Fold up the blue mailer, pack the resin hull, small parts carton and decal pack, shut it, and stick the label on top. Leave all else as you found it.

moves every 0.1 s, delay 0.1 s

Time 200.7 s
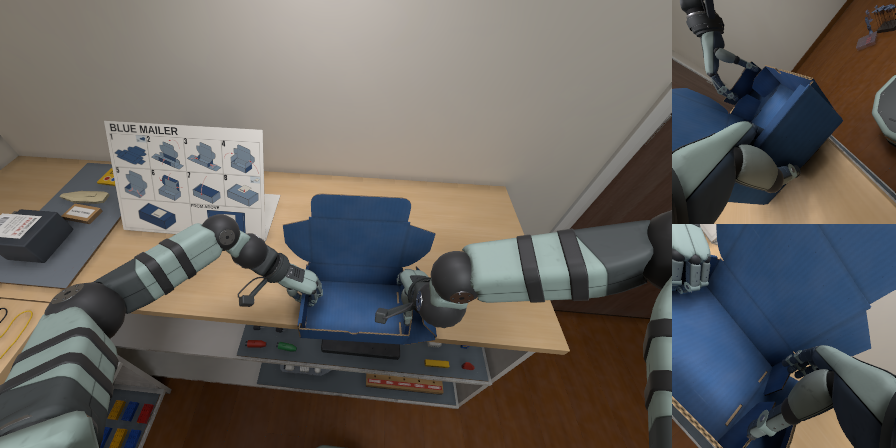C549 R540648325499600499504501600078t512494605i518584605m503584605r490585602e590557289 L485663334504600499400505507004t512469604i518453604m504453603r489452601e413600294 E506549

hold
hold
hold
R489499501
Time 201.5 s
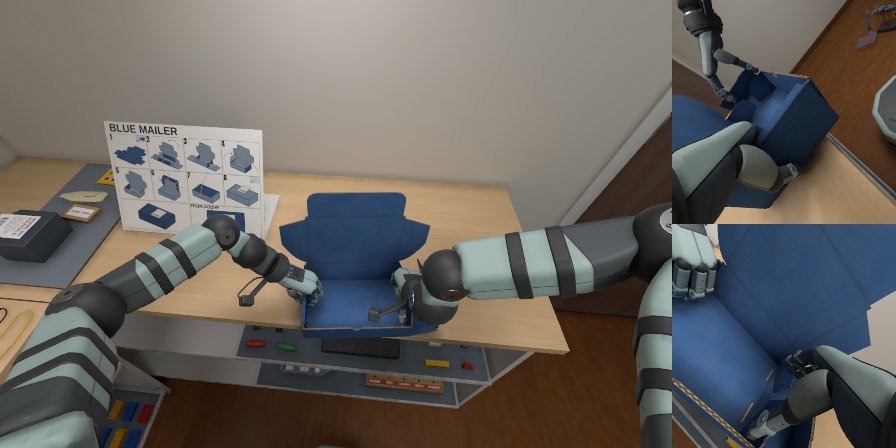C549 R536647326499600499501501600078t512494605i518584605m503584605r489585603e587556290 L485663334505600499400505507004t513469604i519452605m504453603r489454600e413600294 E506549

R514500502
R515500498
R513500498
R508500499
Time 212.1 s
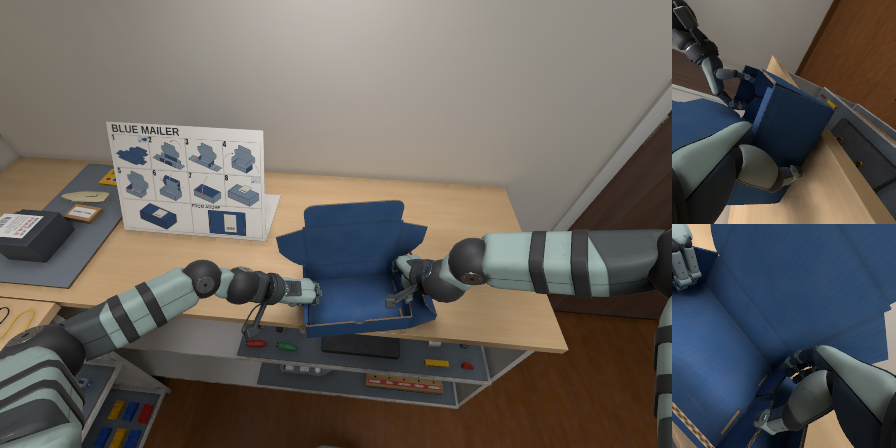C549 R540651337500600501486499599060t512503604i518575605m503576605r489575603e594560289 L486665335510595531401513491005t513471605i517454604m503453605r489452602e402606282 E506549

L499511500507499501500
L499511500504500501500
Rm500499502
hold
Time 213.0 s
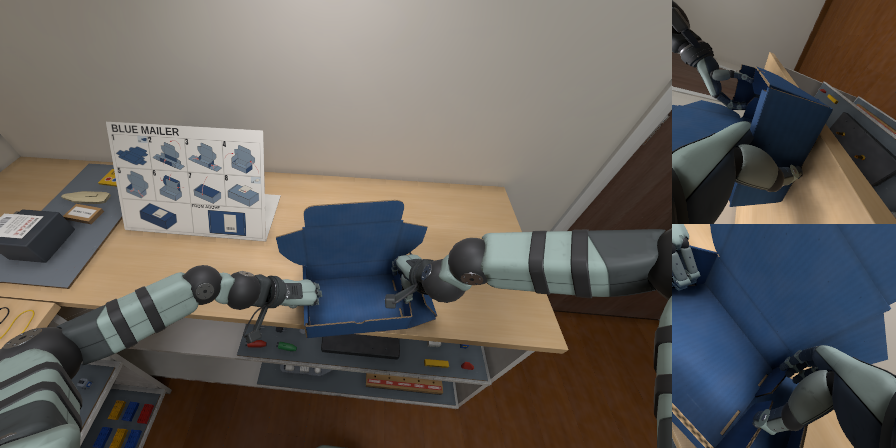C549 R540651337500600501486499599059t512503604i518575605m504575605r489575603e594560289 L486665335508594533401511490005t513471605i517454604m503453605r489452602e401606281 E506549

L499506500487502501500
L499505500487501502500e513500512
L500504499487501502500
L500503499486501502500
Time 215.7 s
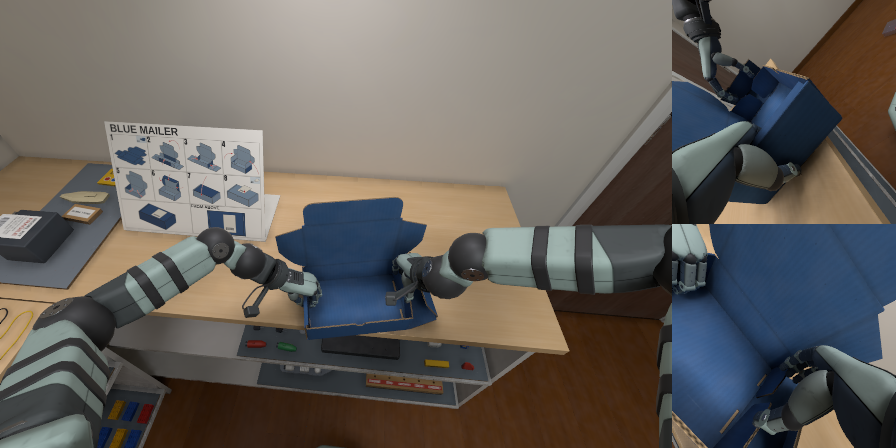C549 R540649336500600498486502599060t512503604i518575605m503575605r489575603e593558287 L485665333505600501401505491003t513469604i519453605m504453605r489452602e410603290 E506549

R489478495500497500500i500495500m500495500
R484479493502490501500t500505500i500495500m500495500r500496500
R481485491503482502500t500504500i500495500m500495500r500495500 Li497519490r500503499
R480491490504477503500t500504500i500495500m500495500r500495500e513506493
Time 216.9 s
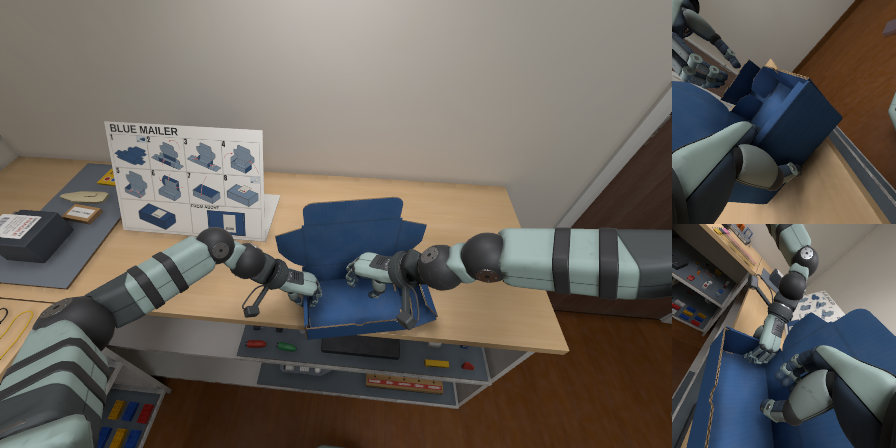C549 R514637327486599508416484552027t513517605i518557605m503558606r489557603e597557284 L485665334505600501401505491003t513469604i518453605m504453605r489452602e409603290 E506549

R464503487502474506500t500505500i500495500m500494500r500494500e482514514
R461504487501474506500t500505500i500495500m500494500r500494500
R461505487501474506500t500505500i500495500m500494500r500494499
R466507488501477506500t500505500i500495500m500494500r500494499
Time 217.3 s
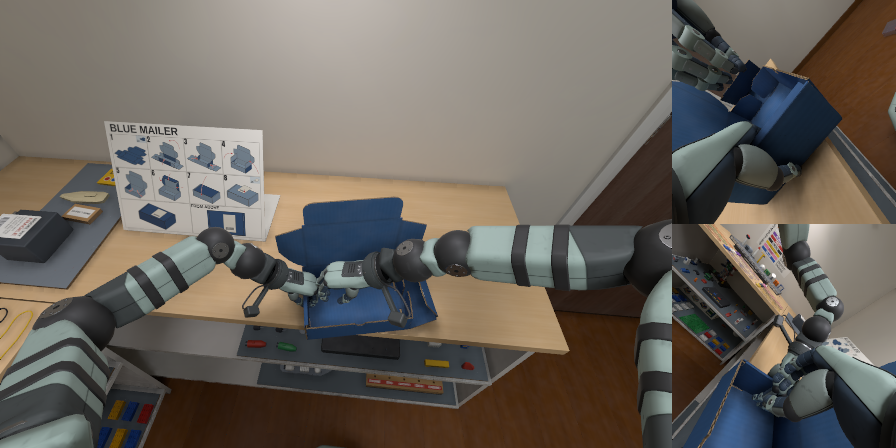C549 R499638322476597503404475516015t513523605i518551605m503550606r489550603e590562290 L485665333505600501401505491003t513469604i517453604m504453605r489452602e409603290 E506549

R473511490501482505500t500505500i500495500m500494500r500494500
R485516494501490503500t500505500i500494500m500494500r500495500
R495519497t500505500i500494500
R500516499t500505500
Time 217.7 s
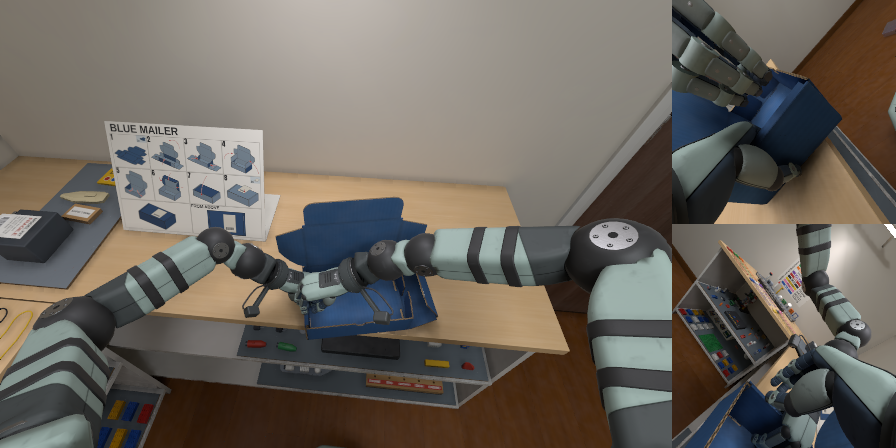C549 R489644318470595498405470494003t513529605i518545606m503543606r489543602e580567295 L486665333506600501401506491003t513469604i517453604m504453605r489452602e410603290 E506549

R501513499t500506500
R501510500t500506500
R500509499t500504499i500497499m500499499
R500509499t501513495i499492497m500497498
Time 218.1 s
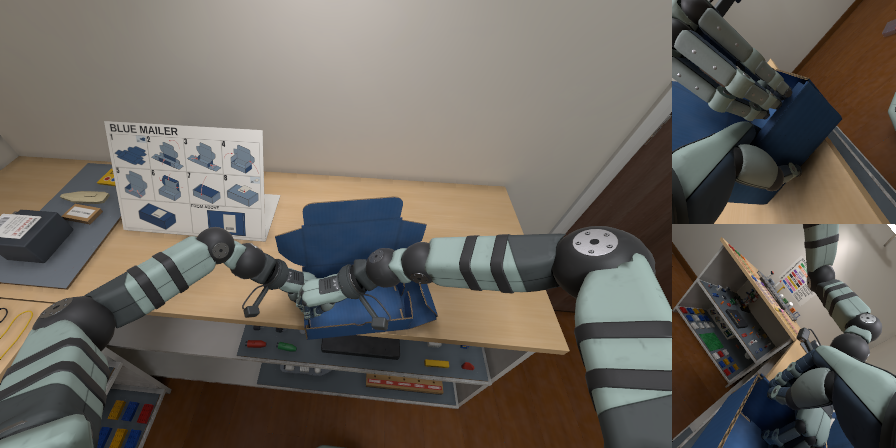C549 R489649319470595498405470494000t513533605i518542606m503541605r489542602e578571296 L485665333505600501401505491003t513469604i517453604m504453605r489452602e410603290 E506549

R501512499t501507497i499494498m500496499r500496500
R502515499t501505498i500496498m500497500
R502518499m500498500
R502518499i500497499
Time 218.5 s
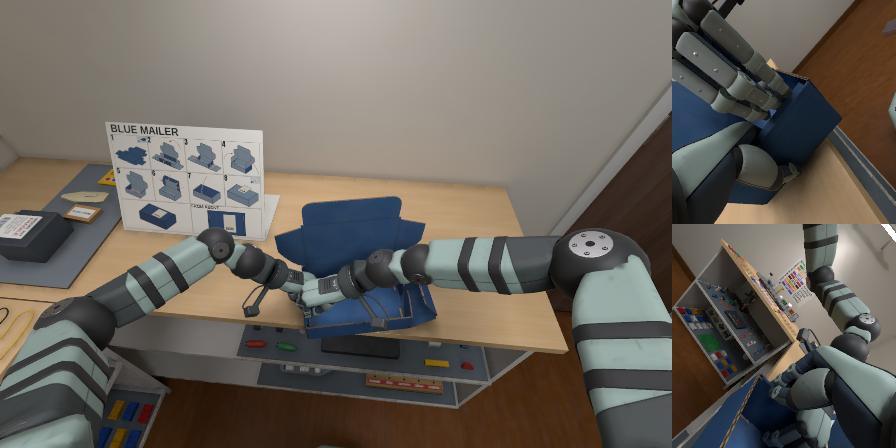C549 R488649319468595499405468494000t512533605i518540605m503538604r489539602e577572297 L485665334505600501401505491003t513469604i517453604m504453605r489452602e409603291 E506549

R503518499t501506498i500499499r500499500
hold
Rt500505498
hold
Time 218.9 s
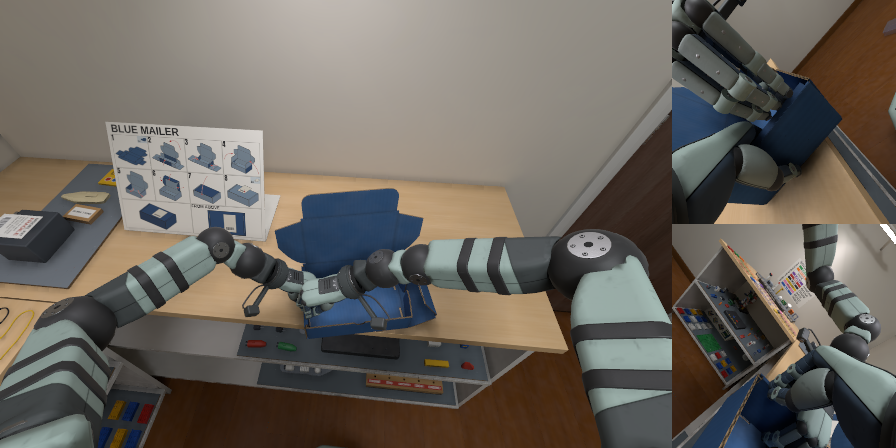C549 R488649320468595498406468494000t512532605i518539604m503537604r489538602e577573297 L485665335505600501401505491003t513469604i517453604m504453605r489452602e410603292 E506549

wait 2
Lt506473487i500518491m500506497
Lt505478490i500515492m500505498r501502500
Lt505481493i500513494m500504499r501501500
Lt505484494i500511495m500503499
Ri500500499 Lt505486495i501510496m500502499
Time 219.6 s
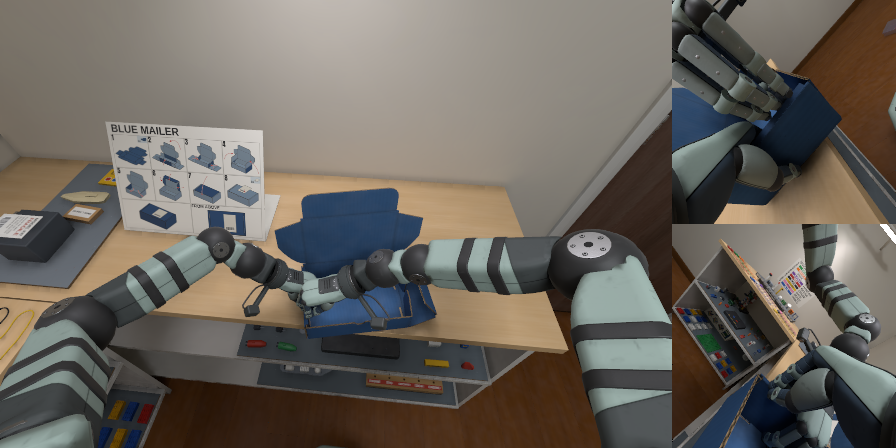C549 R488649320468595498406468494000t512532604i518539604m503537604r489538602e577573297 L485665335505600501401505491004t513470605i516453604m503453605r490452602e410603292 E506549

Li500509496
Lt504487496i500509497m500502500
Lt504488496i500508497
Rt500505499 Lm500502500
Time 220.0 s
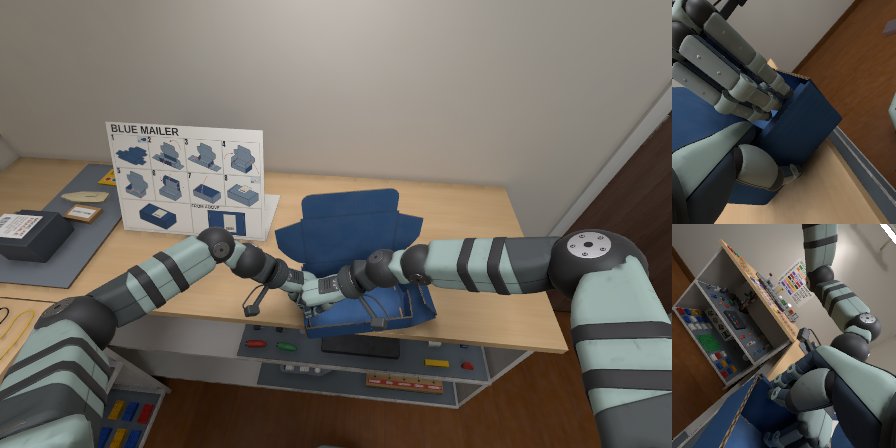C549 R488650320468595498406468494000t512532604i518539604m503537604r489538602e577573297 L485665335505600501401505491005t513470605i517453605m503453605r490452602e410603292 E506549

Lm500501500
Lr499500500
Rt500503499i500503501m500504501r500504500
hold
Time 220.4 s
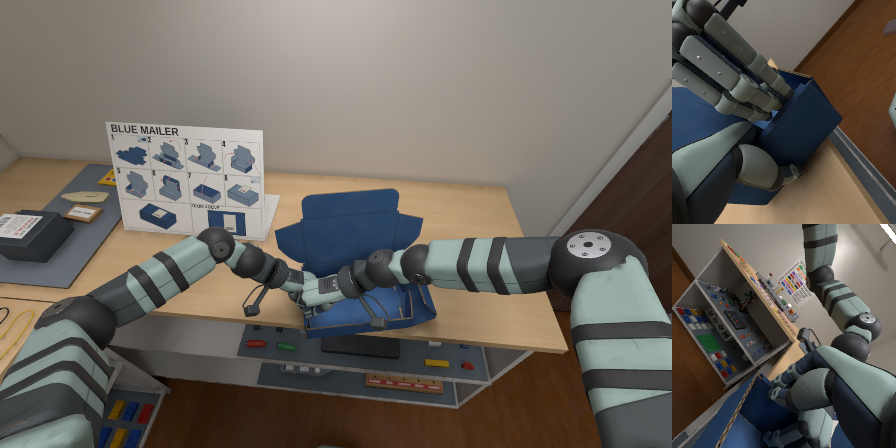C549 R488650320468595498406468494000t512532605i518539604m503537604r489538602e577573297 L485665335505600501401505491005t514470605i518453605m503453605r489452602e410603292 E506549

Lt503489497r500501500
Rt500505498i500499499m500498500r500498500
Rm500498500 Lt502493498i499505498
Ri500500499m500500501r500498500 L500501499t500499500i500501500m500500501r500500499
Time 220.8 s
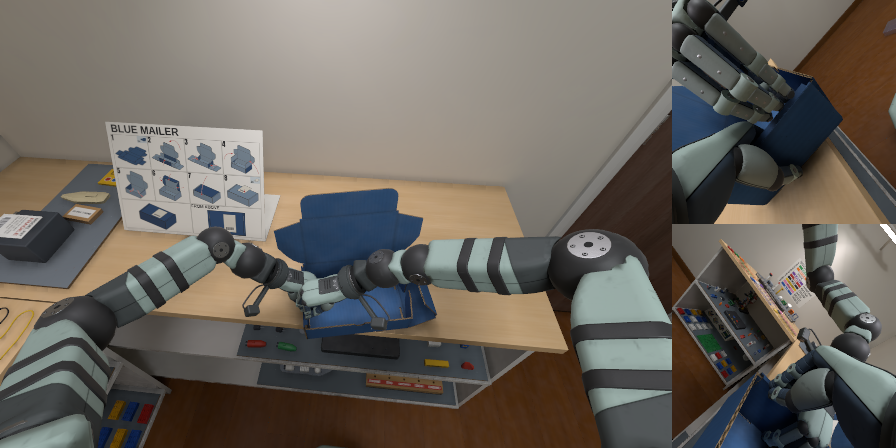C549 R488650320468595498406468494000t512533604i518540605m503538604r489540602e577573297 L485665335505600501401505491005t513471605i518453605m503453605r489452602e410603292 E506549

Ri500501500m500503500r500502500 L500499499t500501500i500499500m500499500r500499500
Rr500503500 L500499499500499501500
L499499500500498501500i500499500m500498500r500498500
Ri500501500m500501501 L499498501499498501500t501500500i500499500m500498500r500498500
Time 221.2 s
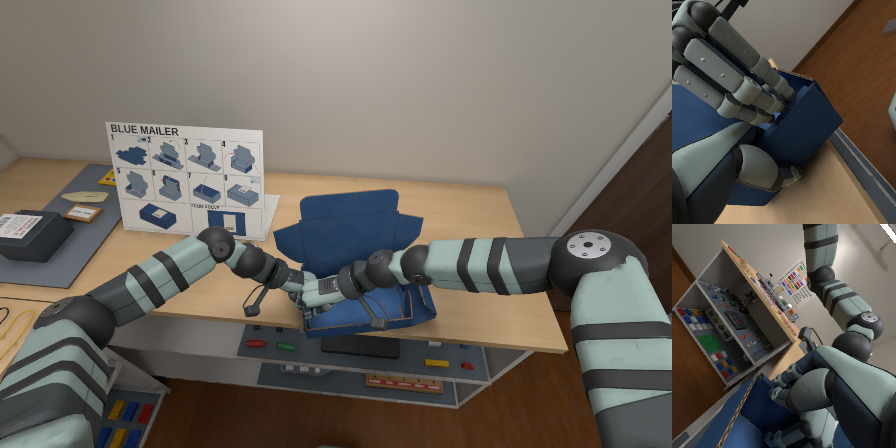C549 R488650319468595498406468494000t512533604i518540605m504539604r489541602e577573297 L485664334504600501401504490008t513473605i518452605m503452605r489452602e409603292 E506549

L499498501499498501500t501504499i500496500m500495500r500495500
Lt500506499i500492500m500492500r500492500
Li500493500m500494500
Lm500496500
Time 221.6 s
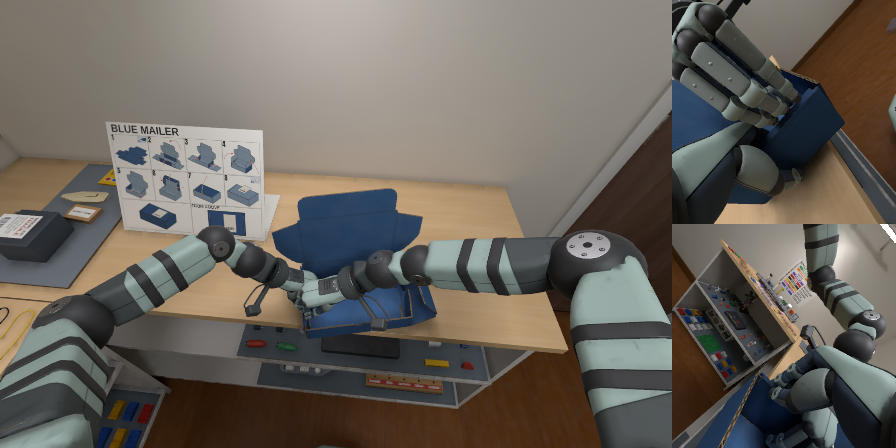C549 R488650319468595498406468494000t512533604i518541605m504540604r489542602e577573297 L485664334503600500401503488018t513476604i518446605m503446605r489445602e409603292 E506549

hold
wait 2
L499501502
hold
hold
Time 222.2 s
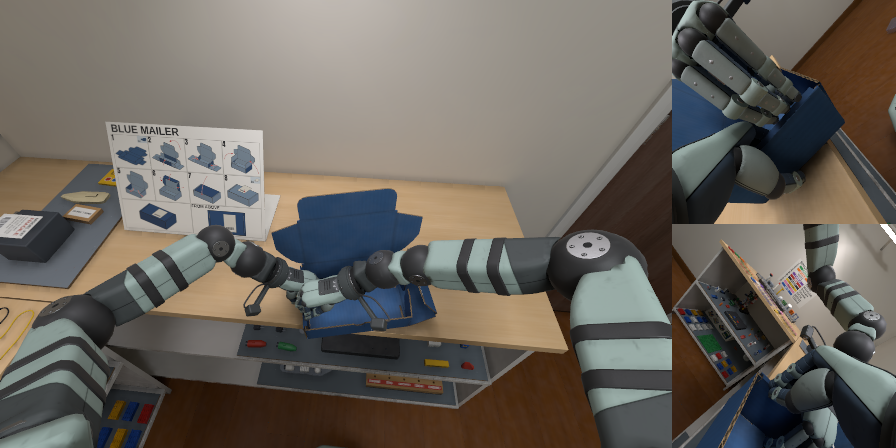C549 R488650319468595498406468493000t512533604i518541605m504540604r489542602e577573297 L485664335503600500401503488022t513478604i518444605m503443605r489443602e409603292 E506549

L499493500500499501500
L499484500500498502500
L498479500500498502500
Ri500499499 L499479500500498501500e498493502
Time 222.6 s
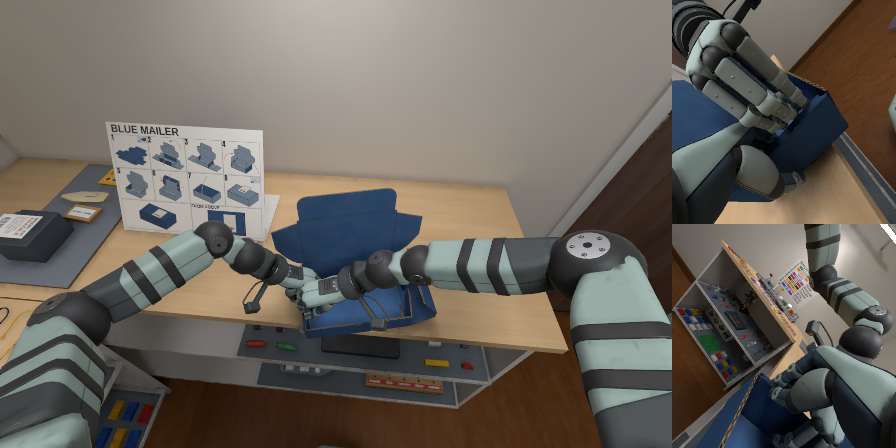C549 R488650319468595498406468493000t512533604i518541605m504540604r489542602e577573297 L485659334502600501401502486022t513478604i518444605m503443605r489443602e409601292 E506549

L499478500500498501500e499493503
Rt501504499 L499476500499499501500e499491504
L499474501e499490504
L497476500
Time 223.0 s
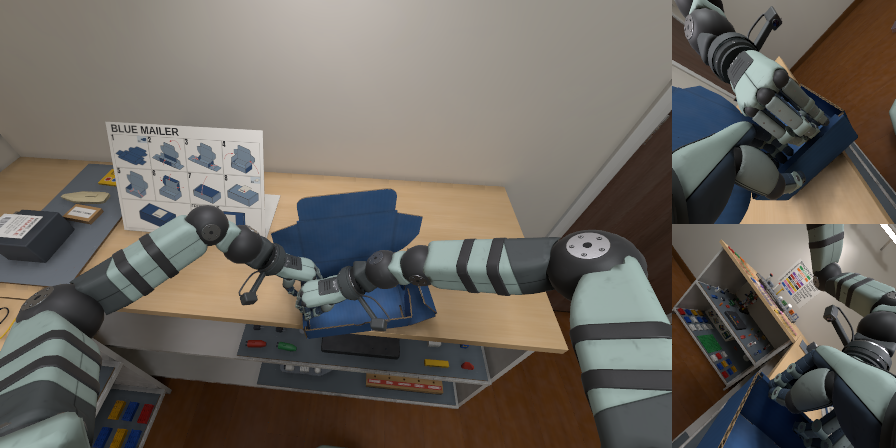C549 R488650319468595498406468493000t512533604i519541605m504539604r489542602e577573297 L484649334500600500401500484022t513478604i518444605m503443605r489443602e408597293 E506549

L492485500
L488494499
L491500499
hold
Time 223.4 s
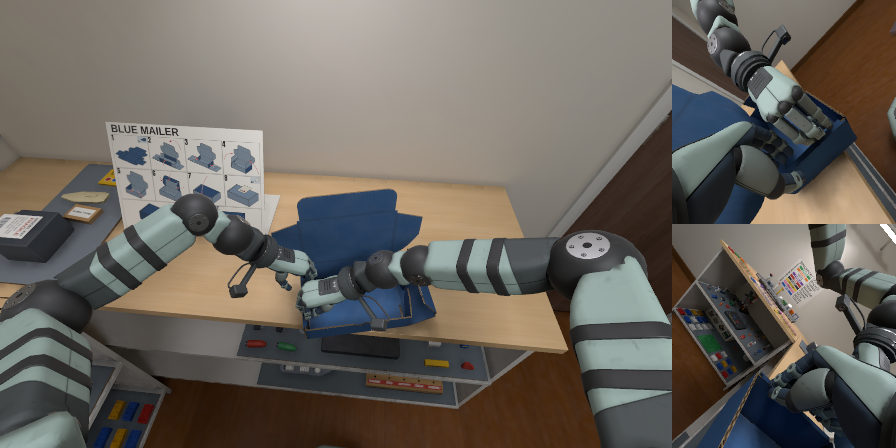C549 R488650319468595498406468494000t512533604i519541605m504540604r489542602e577573297 L481644334500600500401500484022t513478604i518444605m503443605r489443602e405594293 E506549

Rt500505499
hold
hold
Rt501504499
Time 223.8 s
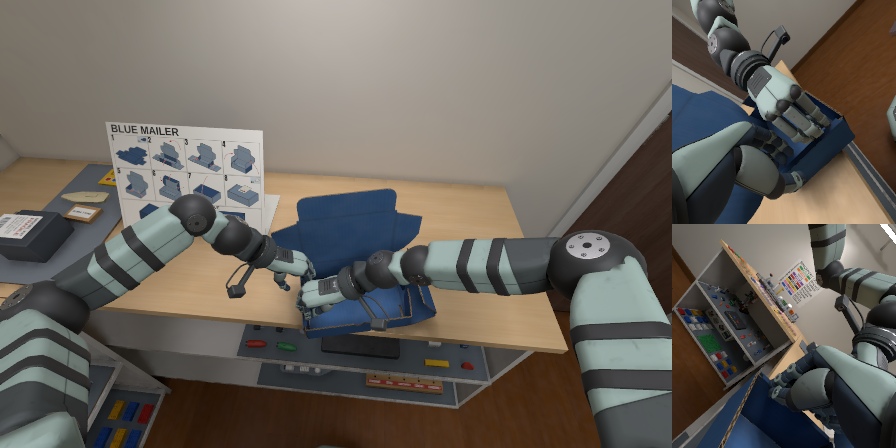C549 R488650319468595498406468494000t512534604i519541605m504540604r489542602e577573297 L480644334500600500401500484022t513478604i518444605m503443605r489443602e405594293 E506549

hold
hold
hold
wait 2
Ri499499500
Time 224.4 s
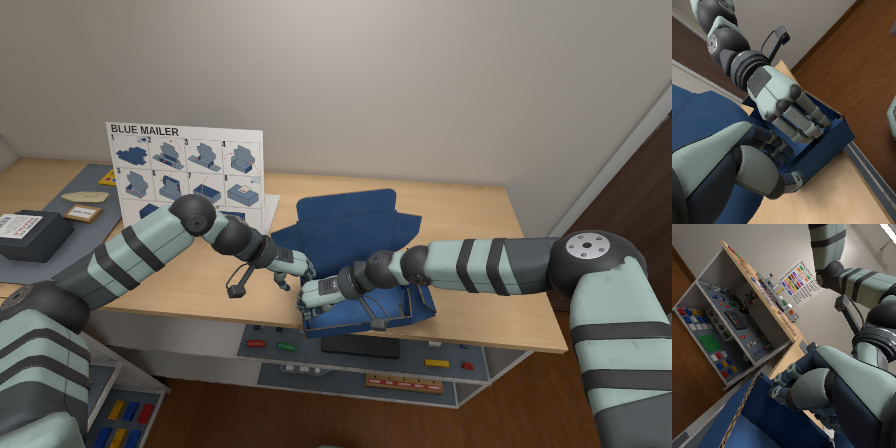C549 R488650319468595498406468493000t512534604i519541605m504540604r489542602e577573297 L481644334500600500401500484022t513478604i518444605m503443605r489443602e405594293 E506549

hold
Rt500503499
Rt500504499
Ri499495498
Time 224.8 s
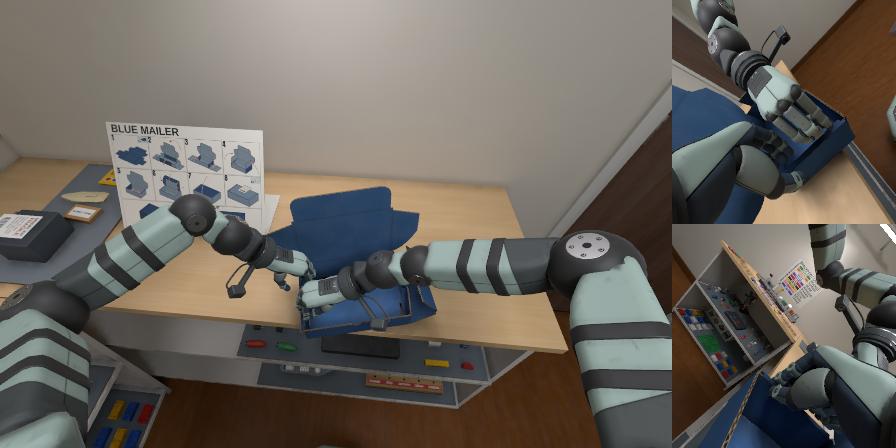C549 R488650319468595498406468493000t513535604i519544606m503541605r489542602e577573297 L481644334500600500401500484022t513478604i518444605m503443605r489443602e405594293 E506549

hold
R503515501t500503499
Rt501509497i498487496m500498499
Rt502520490i496479492m501494497
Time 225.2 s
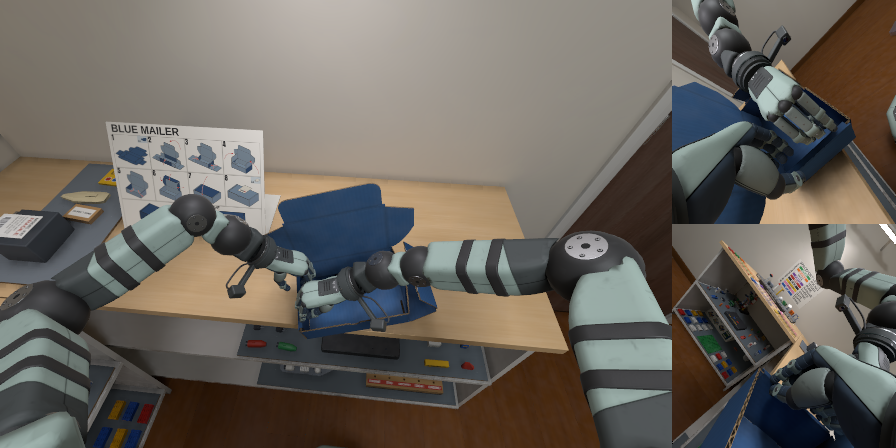C549 R488650319467595498406467493000t513537604i520550608m503541605r489542602e577574297 L481644333500600500401500484022t513478604i518444605m503443605r489443602e405594292 E506549

Rt502516493m501492497r500496500
Rt500503499i495484495m500495499
Rt498491503i494493498m499502501r500501500
Ri495494498
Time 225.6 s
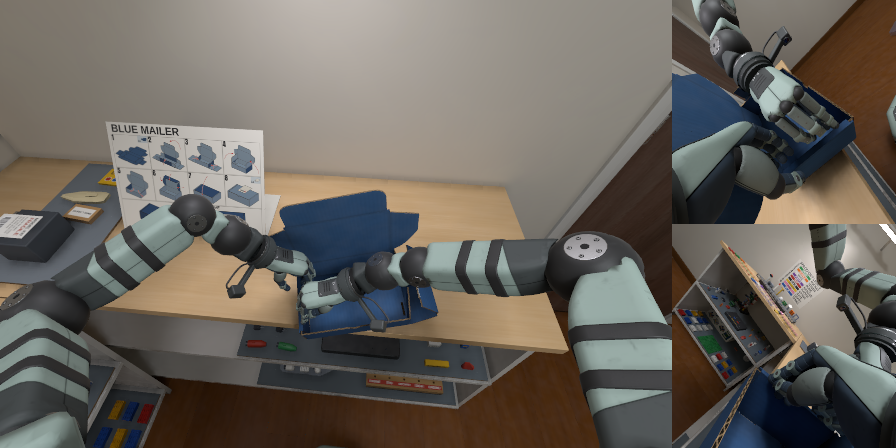C549 R488651319467594497406467493000t514544602i521548607m504538605r489539602e577574297 L481644333500600500401500484022t513478604i518444605m503443605r489443602e405594292 E506549

hold
Rt499498501i498488496m500499500r500497500
Rt499498501i498491498m500502501r501500500
Rr500501500
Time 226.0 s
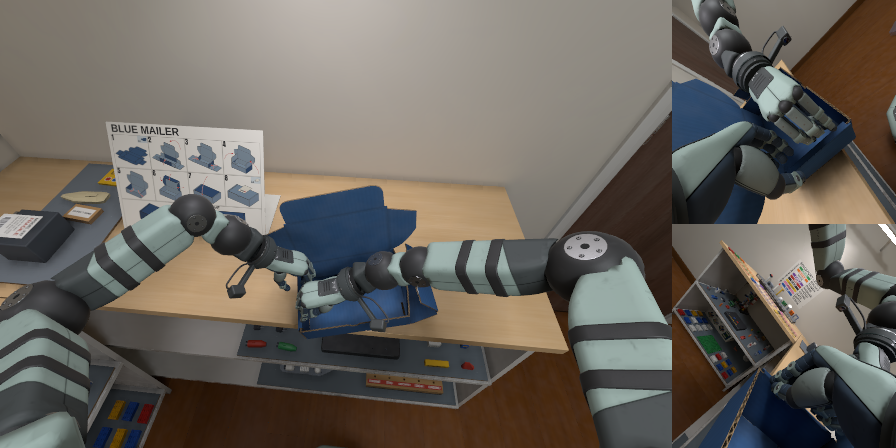C549 R488651319467594498406467493000t513540603i519547607m504538604r489541602e577574297 L481644333500600500401500484022t513478604i518444605m503443605r489443602e405594292 E506549

Rt499497501m500503501r500502500
Rt499497501
hold
Rt499498501
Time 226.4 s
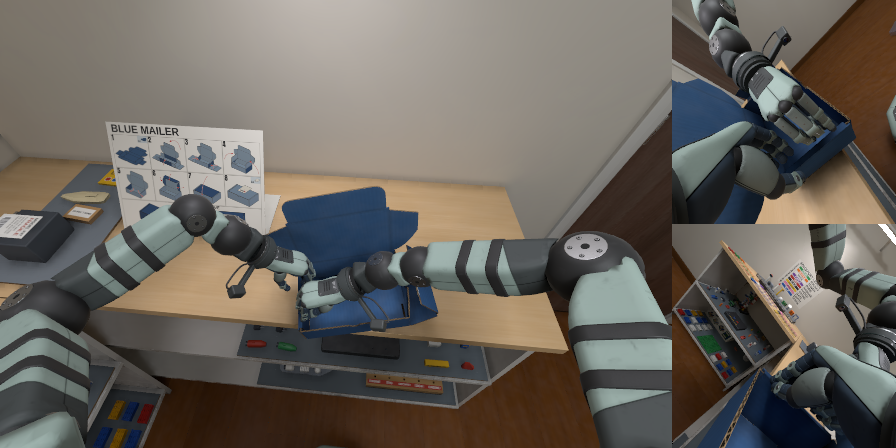C549 R488651319467594498406467493000t513540603i519548607m504538604r489542602e577574297 L481644333500600500401500484022t513478604i518444605m503443605r489443602e405594292 E506549

hold
hold
Rt499497501
hold
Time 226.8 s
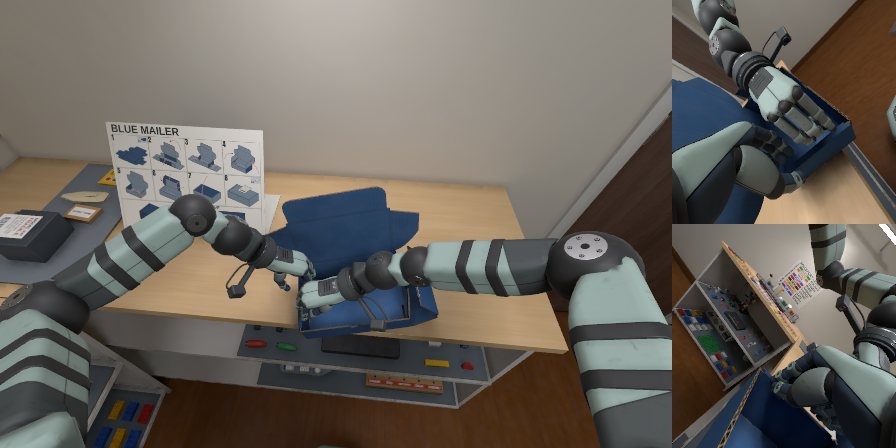C549 R488651319467594498406467493000t513541603i519548607m504539604r489542602e577574297 L481644333500600500401500484022t513478604i518444605m503443605r489443602e405594292 E506549

hold
hold
hold
hold
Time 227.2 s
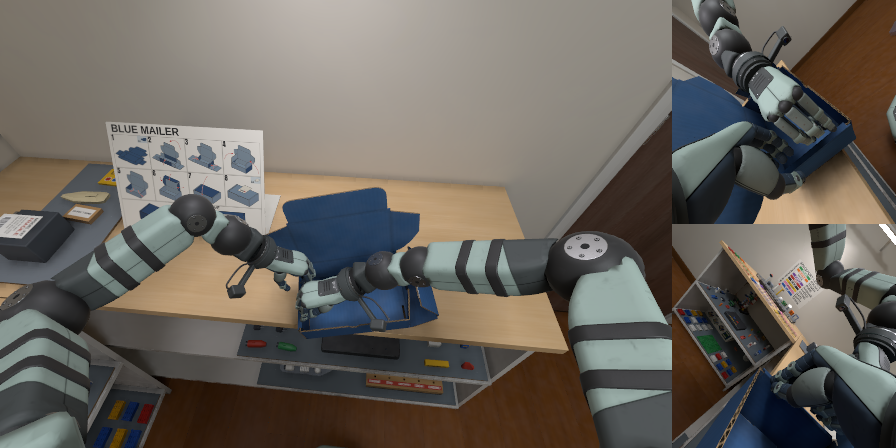C549 R488651319467594498406467493000t513540603i519548607m504539604r489542602e577574297 L481644333500600500401500484022t513478604i518444605m503443605r489443602e405594292 E506549

hold
hold
hold
hold
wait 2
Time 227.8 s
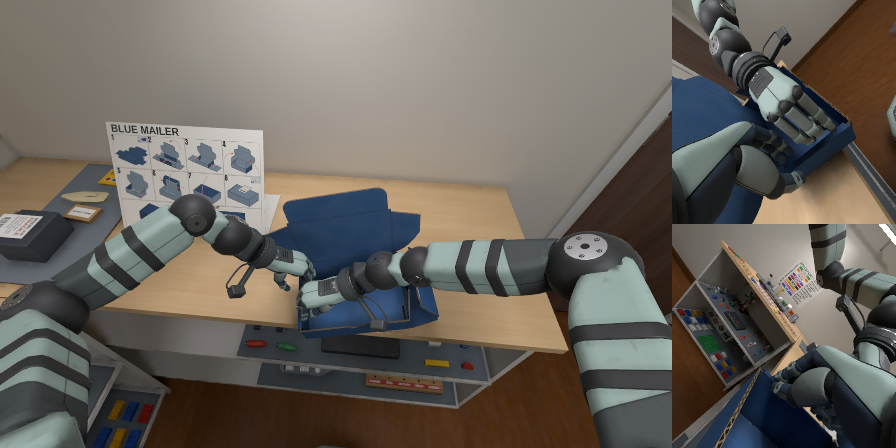C549 R488651319467594498406467493000t513540603i519548607m504539604r489542602e577574297 L481644333500600500401500484022t513478604i518444605m503443605r489443602e405594292 E506549

hold
hold
hold
hold
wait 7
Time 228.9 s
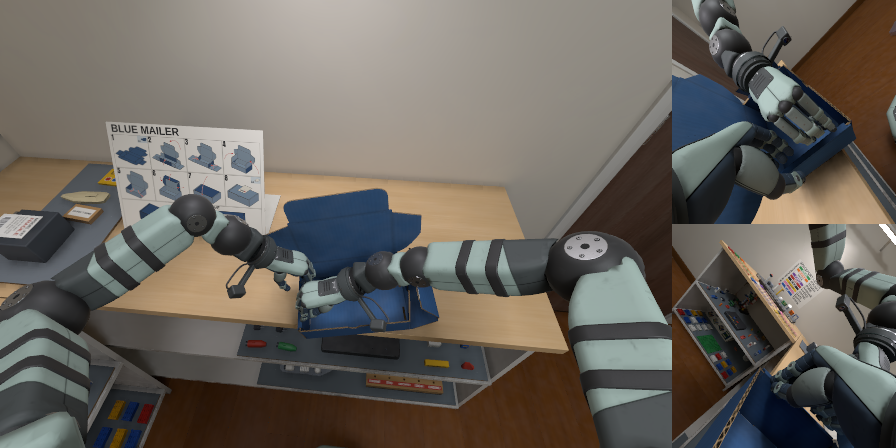C549 R488651319467594498406467493000t513540603i519548607m504539604r489542602e577574297 L481644333500600500401500484022t513478604i518444605m503443605r489443602e405594292 E506549

hold
hold
hold
hold
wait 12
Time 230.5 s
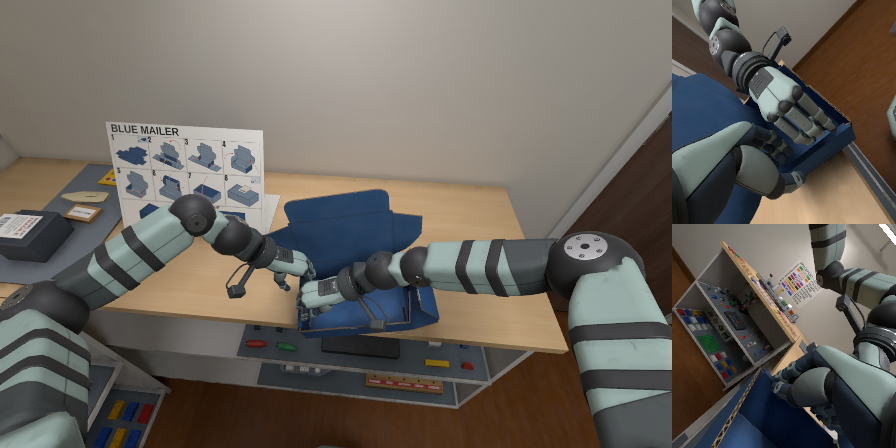C549 R488651319467594498406467493000t513540603i519548607m504539604r489542602e577574297 L481644333500600500401500484022t513478604i518444605m503443605r489443602e405594292 E506549

hold
hold
hold
hold
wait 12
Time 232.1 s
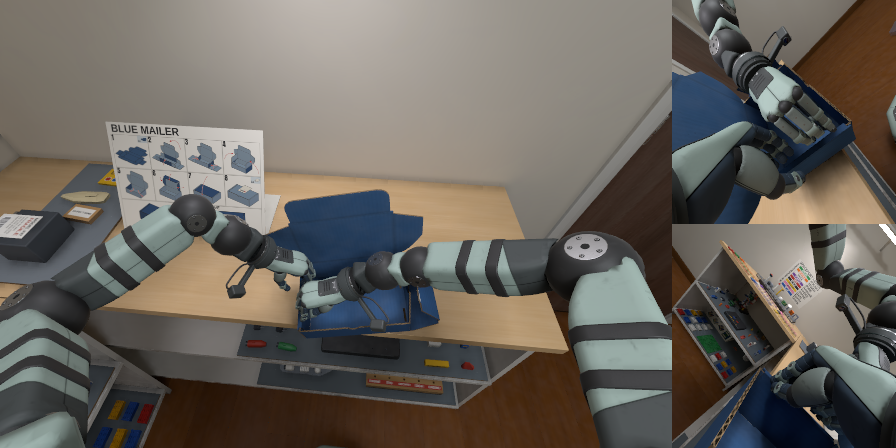C549 R488651319467594498406467493000t513540603i519548607m504539604r489542602e577574297 L481644333500600500401500484022t513478604i518444605m503443605r489443602e405594292 E506549

hold
hold
hold
hold
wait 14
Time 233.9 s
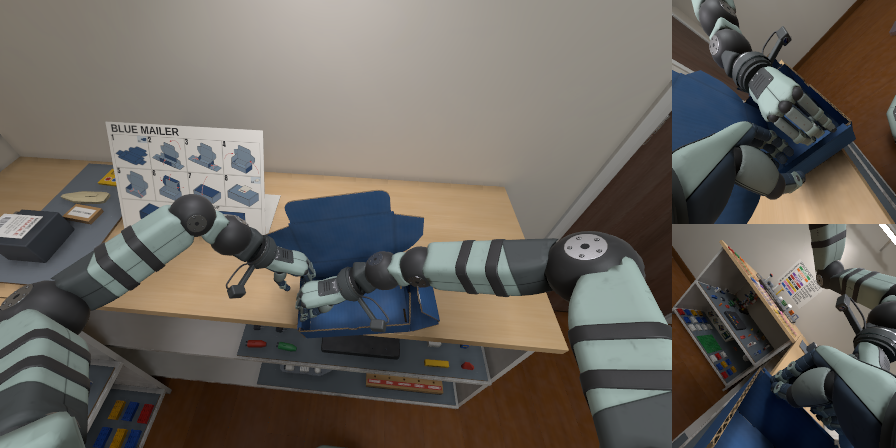C549 R488651319467594498406467493000t513540603i519548607m504539604r489542602e577574297 L481644333500600500401500484022t513478604i518444605m503443605r489443602e405594292 E506549

hold
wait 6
L497501501500505500500
L494503502500509500500
L496505502500507500500e500494502
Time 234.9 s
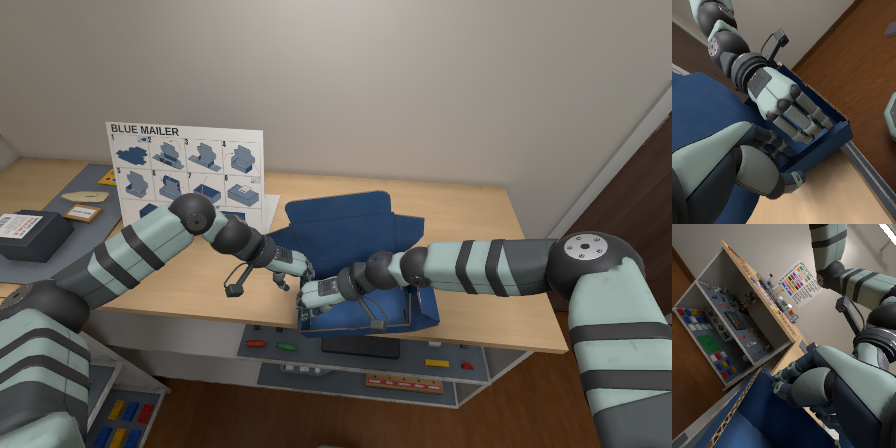C549 R488651319467594498406467493000t513540603i519548607m504539604r489542602e577574297 L480644334500600500401500489022t513478604i518444605m503443605r489443602e405594293 E506549

L499506501e499495501
L500507500
L500507500
R505512501 L501507501
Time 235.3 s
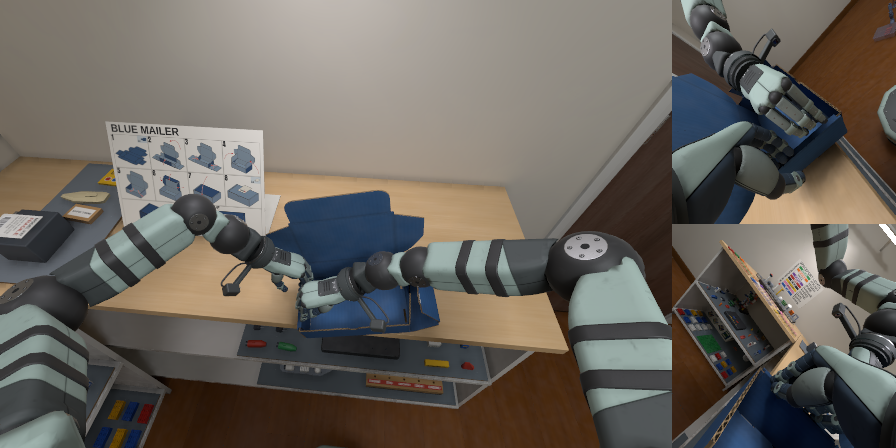C549 R488651319467594498406467493000t513540603i519549607m504539604r489542602e577574297 L479647334500600500400500493022t513478604i518444605m503444605r489443602e405592293 E506549

R505510500 L501508500m500499501
R504509499 L500509499i500499501
R504508498 L499510498
R503507497
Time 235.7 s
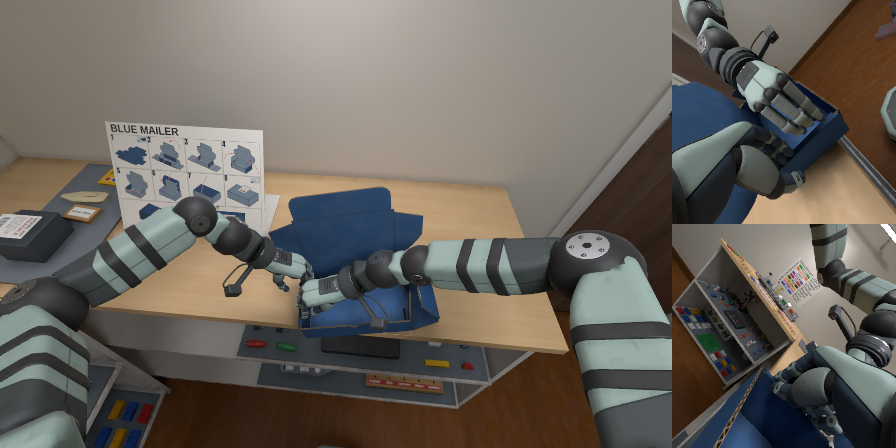C549 R488650320468595498406468494000t513540603i518548607m504539604r489542602e577573296 L480648335501600501400501493021t513478604i517445605m503445605r489443602e405593293 E506549

R503506496 Li500498501m500498501
L499508495
Li501497501m500498501
Rt499498500
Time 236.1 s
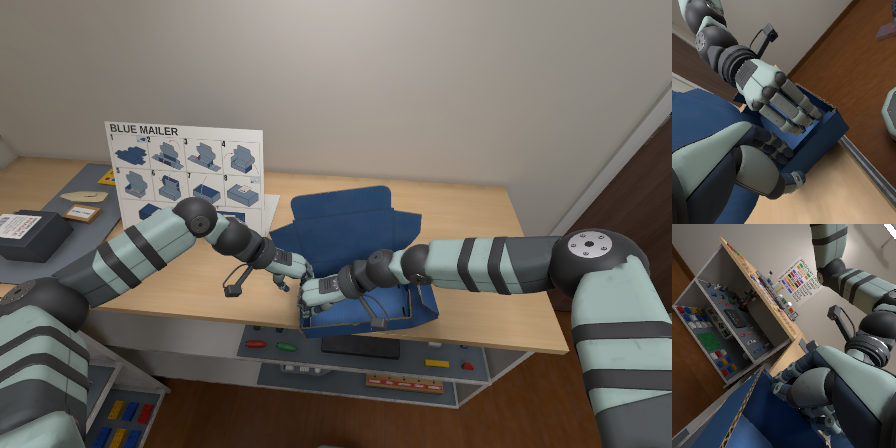C549 R488650319469595499405468494000t513539603i518546607m504539604r489542602e578573296 L480648334502600501400502493021t513478604i517445605m503444605r489443602e405593292 E506549

Ri500494498
Li501497501m500497501
Rt499499500i500494498
Li502497501
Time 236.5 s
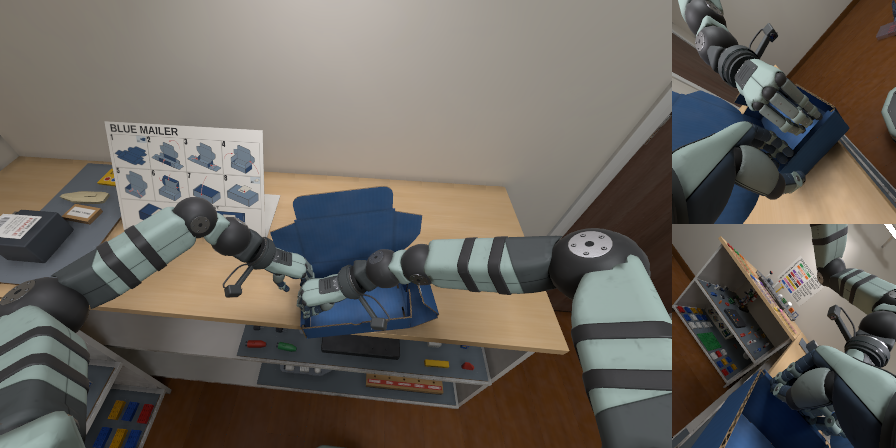C549 R488650320469595499405469494000t513538603i518545606m504538604r489542602e578572296 L480648334502600501400502493022t513478604i517444605m503443605r489443602e405593292 E506549

hold
Rt499499500i500496499
Ri500497499
R501506497 L498509496i501498501
R501503498m499503501e498504501 L498509498
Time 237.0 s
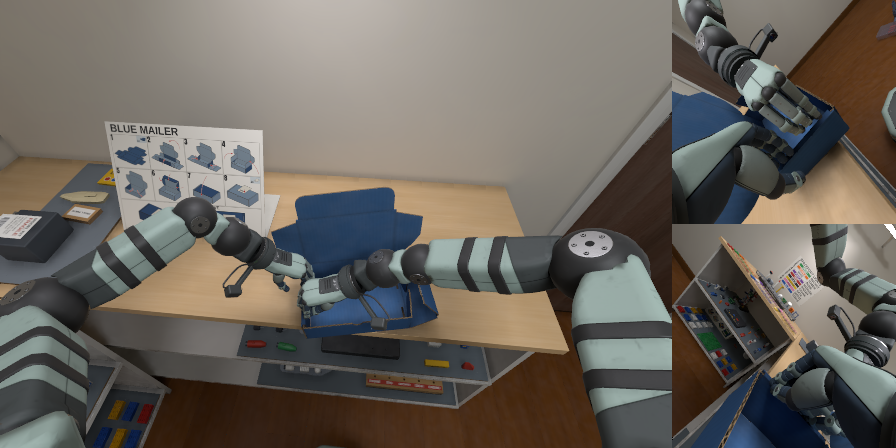C549 R489650320469595499405469494000t513538603i518544606m504538604r489542602e578572296 L480648334502600501400502493023t513478604i518443605m503443605r489443602e405593292 E506549

R502499498t498499500e501502500 L499509499m500499501
R504492499 L499509500
R506486501t499498499i500498499 L498510500i500498501
R507482502 L498510500
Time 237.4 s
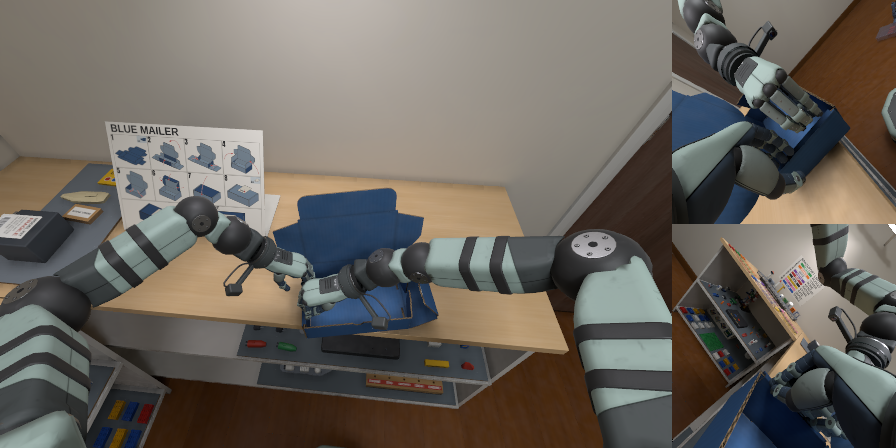C549 R489649319470595498405470494000t512538602i519543606m503538604r489542602e578572296 L480648335502600500400502493023t513478604i519443605m504443605r489443602e406593293 E506549

R506485501t499498500
R503492500 Li499498501
Rt499501500
Lm499499501
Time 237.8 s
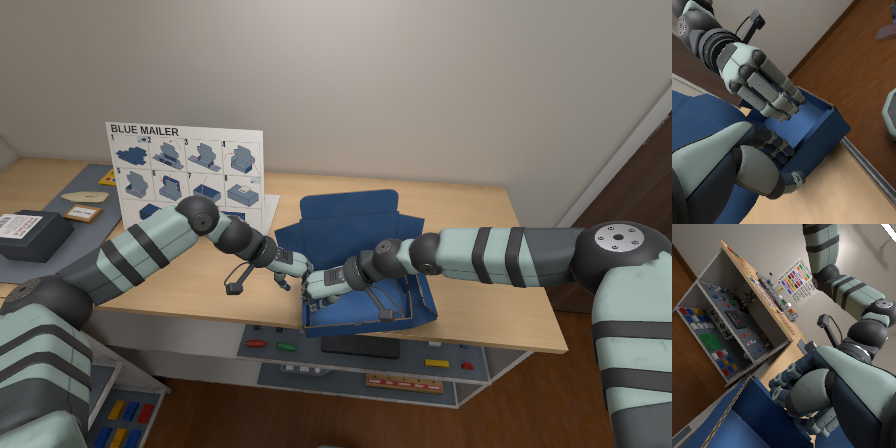C549 R491643320470595498405470494000t512535602i518541605m503541605r489542602e581568295 L480648335502600500400502493023t513478604i519443606m504443605r489443602e406593294 E506549

Rm500499500 Li498498501
hold
Rm501499499
R500502502 Li499499500
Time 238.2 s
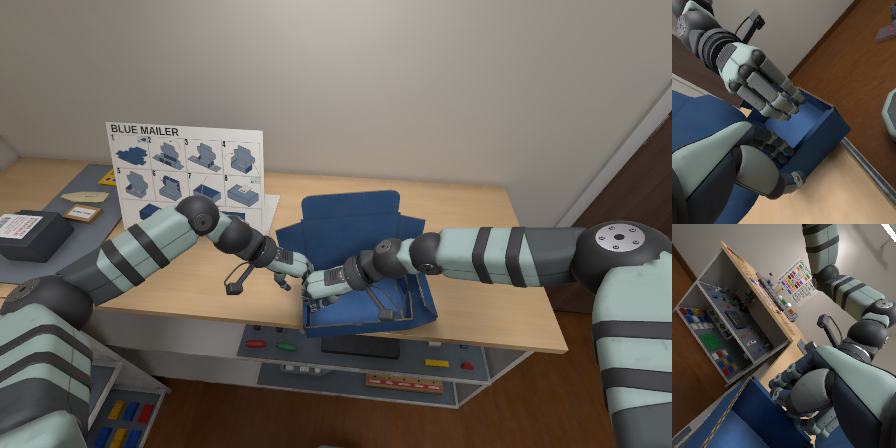C549 R491643320470595498405470494000t511535602i518541605m503541605r489542602e581568296 L480648335502600500400502494023t513478604i518443606m503442606r489443602e406593294 E506549

Lm500501500
hold
Li498499500
hold
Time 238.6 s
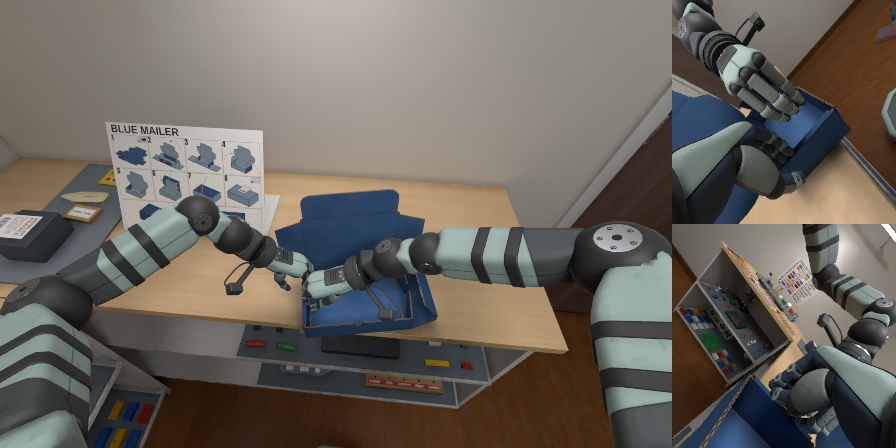C549 R491643320470595498405470494000t511535602i518541605m504541605r489542602e581568296 L480648335502600500400502494023t513478604i518443605m503443605r489443602e406593294 E506549

hold
Li499498501
hold
L497509500m500498501
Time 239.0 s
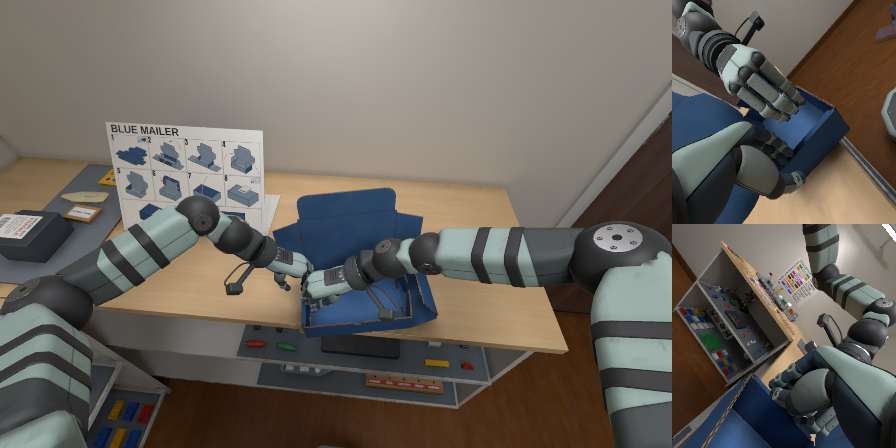C549 R491643320470595498405470494000t511535602i518541605m504541605r489542602e581568296 L480648335502600500400502494021t513478604i517445605m503445605r489443602e406593294 E506549

Li500496501
hold
L499508500m500497501
Rt500502500 L500507500i500496501
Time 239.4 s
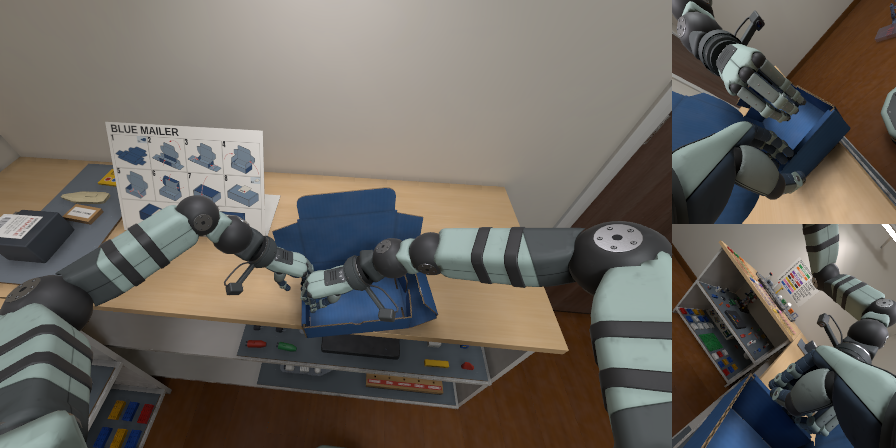C549 R491643320470595498405470494000t511535602i518541605m504541605r489542602e581568295 L480648335502600500400502494022t513478604i517444605m503444605r489443602e406593294 E506549

L501506500i500496501
L500505500i500497501
L500503500
L499501500
